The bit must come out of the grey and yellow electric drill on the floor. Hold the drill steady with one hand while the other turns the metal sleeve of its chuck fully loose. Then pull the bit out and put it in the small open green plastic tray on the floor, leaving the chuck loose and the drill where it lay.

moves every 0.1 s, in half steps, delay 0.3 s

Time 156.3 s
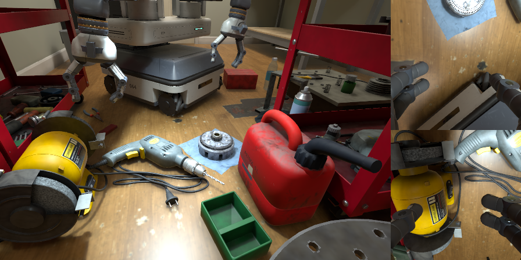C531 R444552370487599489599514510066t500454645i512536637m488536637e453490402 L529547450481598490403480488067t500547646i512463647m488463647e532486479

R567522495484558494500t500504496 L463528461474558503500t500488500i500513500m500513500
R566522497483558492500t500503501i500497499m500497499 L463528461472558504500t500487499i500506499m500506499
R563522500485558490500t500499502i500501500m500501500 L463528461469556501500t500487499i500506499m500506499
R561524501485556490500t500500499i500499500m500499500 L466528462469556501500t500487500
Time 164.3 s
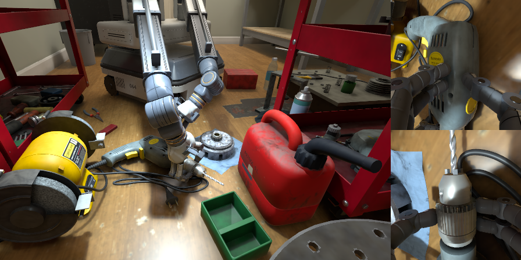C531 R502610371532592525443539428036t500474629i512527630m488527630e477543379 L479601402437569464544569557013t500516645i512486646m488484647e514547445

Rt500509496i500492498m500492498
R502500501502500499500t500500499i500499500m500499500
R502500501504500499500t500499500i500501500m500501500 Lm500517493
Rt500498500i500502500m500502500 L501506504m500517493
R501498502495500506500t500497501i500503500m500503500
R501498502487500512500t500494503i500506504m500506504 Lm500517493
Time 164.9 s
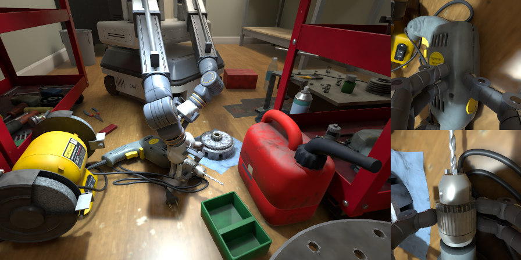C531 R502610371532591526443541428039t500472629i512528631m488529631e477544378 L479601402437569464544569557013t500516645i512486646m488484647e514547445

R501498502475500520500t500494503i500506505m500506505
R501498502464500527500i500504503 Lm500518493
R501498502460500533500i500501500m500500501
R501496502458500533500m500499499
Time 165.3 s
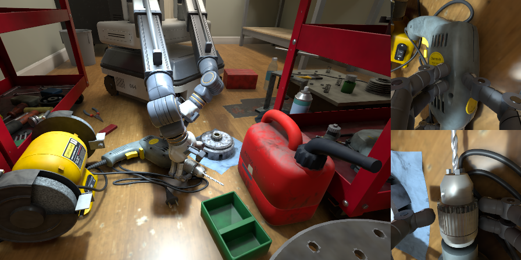C531 R502610371526595519441531426051t500467632i512534634m488535634e480542382 L479601401437569464544569557013t500516645i512486646m488485647e514546445

R501496502458500533500
R501496502456500534500
R502498501460500528500
R502498501471500521500
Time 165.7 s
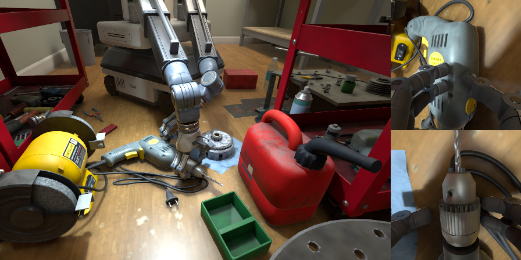C531 R501610371504600492438496422053t500465633i512535634m488535634e491539398 L479601401437569464544569557013t500516645i512486646m488485647e514546445

R502498499483500513500i500499500
R502496499m500499500
hold
hold
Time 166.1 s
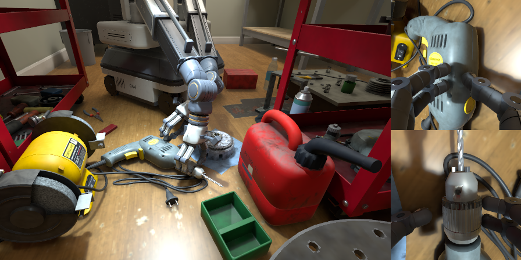C531 R501610371488595471441470425054t500465633i512535634m488535634e498540408 L479601401437569464544569557013t500516645i512486646m488485647e514546445

Ri500498500
hold
hold
Rm500498499
hold
Ri500497499
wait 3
R500498500498500501500
R496498493497502503500t500509497i500499500m500499500
R490500486497502503500t500502500i500498500m500498500
Rt500507498i500492498m500492498
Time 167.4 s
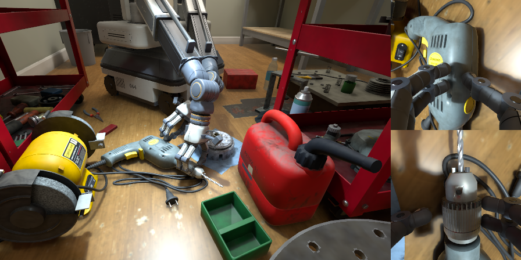C531 R501610370488595470441469426053t500465633i512535634m488535634e498541409 L479601401437569464544569557013t500516645i512486646m488486647e514546445

R496498495t500512496i500486496m500486496
Rt500497499i500499497m500499497
Rt500506499i500502498m500495498
Rt500515495i500497496m500490496 Lm500517493
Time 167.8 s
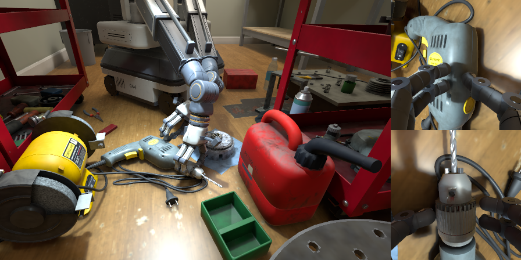C531 R500610369486594469441467427042t500471631i512530633m488530633e498541408 L479601401437569464544569557013t500516645i512486646m488486647e514546445

R500498500t500521492i500490496m500485495
R498498499508500493500t500523488i500485494m500480492
R498496499519500486500
R498496499531500476500
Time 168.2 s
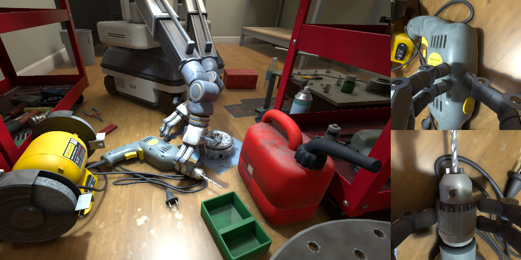C531 R500610369486594469441467427038t500475631i512530630m488528631e498541408 L479601401437569464544569557013t500516645i512486646m488486647e514546445

R498498501537500470500t500522487
R498498501540500467500
R498500501542500467500
R498500501542500465500
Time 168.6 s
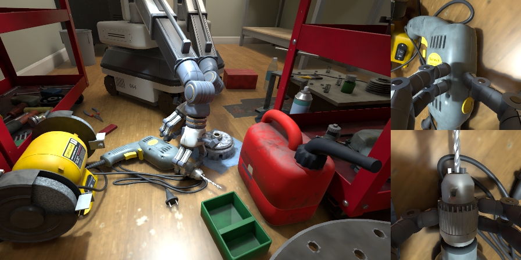C531 R500610369497599483438485423037t500475631i512529630m488529631e492539398 L479601401437569464544569557013t500516645i512486646m488486647e514546445

R500500500542500467500
R500500500534500473500
R500500500523500481500
R501502502512500490500
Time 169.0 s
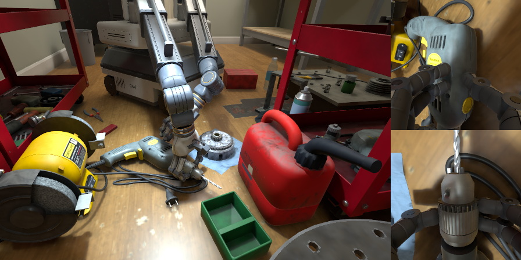C531 R500610369520597511438521424037t500476631i512529630m488529631e481541383 L479601401437569464544569557012t500516645i512486646m488486646e514546445

hold
hold
hold
R501502502502500499500t500515492i500490497m500486495
